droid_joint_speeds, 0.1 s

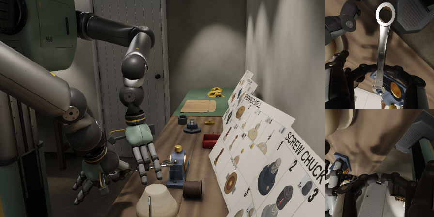R joints 77 67 -121 110 -30 12 -82, 386 -221 80, -2 59 -81, -88 -39 -26, 4, tips 0 -12 129, 23 102 129, 0 10 131, -23 101 131. L joints 77 -11 -108 73 -71 -13 119, 451 -130 83, 8 0 -100, -57 82 -5, 11, tips 0 17 129, 23 -78 145, 0 -12 132, -23 -79 144. Torso joints 915. Base. Camera 676 -868 435, -20 96 -21, 98 19 -4

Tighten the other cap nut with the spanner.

[0.00, 0.00, 0.00, 0.00, 0.00, 0.00, 0.00, 0.96, 0.000, 0.000, 0.000, 0.000, 0.000, 0.000, 0.000, 0.000, 0.000, 0.000, 0.000, 0.000, 0.00, 0.01, 0.00, 0.02, 0.00, -0.01, 0.00, 1.00, 0.000, 0.000, 0.000, 0.000, 0.000, 0.000, 0.000, 0.000, 0.000, 0.000, 0.000, 0.000, 0.000, 0.000, 0.000, 0.00]
